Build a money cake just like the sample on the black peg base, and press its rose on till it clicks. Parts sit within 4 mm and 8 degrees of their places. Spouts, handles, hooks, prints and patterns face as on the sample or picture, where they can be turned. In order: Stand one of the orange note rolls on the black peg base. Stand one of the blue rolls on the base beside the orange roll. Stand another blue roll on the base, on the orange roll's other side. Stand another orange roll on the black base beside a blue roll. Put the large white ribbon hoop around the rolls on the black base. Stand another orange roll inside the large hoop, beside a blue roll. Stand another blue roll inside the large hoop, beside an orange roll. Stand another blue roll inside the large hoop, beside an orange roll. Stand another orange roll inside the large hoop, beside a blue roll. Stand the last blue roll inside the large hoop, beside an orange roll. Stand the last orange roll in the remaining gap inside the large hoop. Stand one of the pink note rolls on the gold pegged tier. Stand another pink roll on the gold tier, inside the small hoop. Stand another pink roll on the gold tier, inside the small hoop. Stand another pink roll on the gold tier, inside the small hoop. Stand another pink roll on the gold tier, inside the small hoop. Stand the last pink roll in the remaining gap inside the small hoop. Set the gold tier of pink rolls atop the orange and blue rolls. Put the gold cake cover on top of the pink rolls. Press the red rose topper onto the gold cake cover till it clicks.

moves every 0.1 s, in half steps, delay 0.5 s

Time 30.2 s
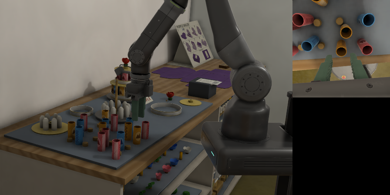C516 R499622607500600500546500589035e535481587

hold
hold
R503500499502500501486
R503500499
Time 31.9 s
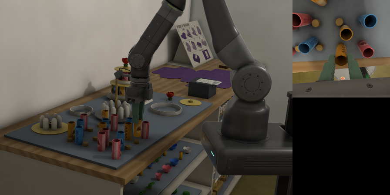C516 R499620608500600500546500589024e540478587

R487502615501550498500
R487502615500550500500
R487500615502550501500
R488498613502550501500
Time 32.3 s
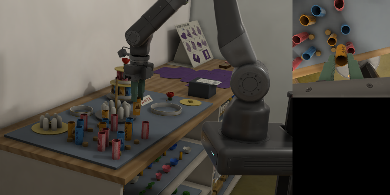C516 R497609622499600500565500576024e545476592

R486500612502548501500
R480504610502546501500
R473508601502544501500
R468512574502532501500
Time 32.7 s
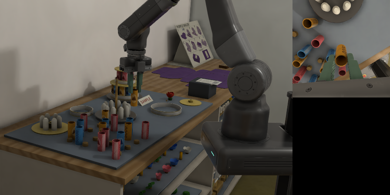C516 R493609650500600499591500542024e538483609

R469512544502518501500
R480508518500508500500
hold
R503498499502500501500
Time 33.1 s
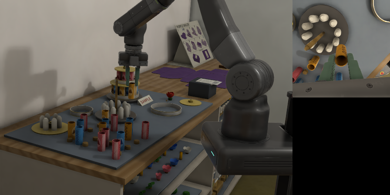C516 R489609675500600500600500507024e533491622

hold
hold
R501514498
R501532498
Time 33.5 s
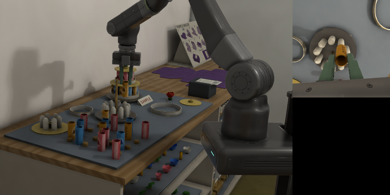C516 R484612683500600499600500494024e529496627

R501546498
R503550499
R503542499
R503534499
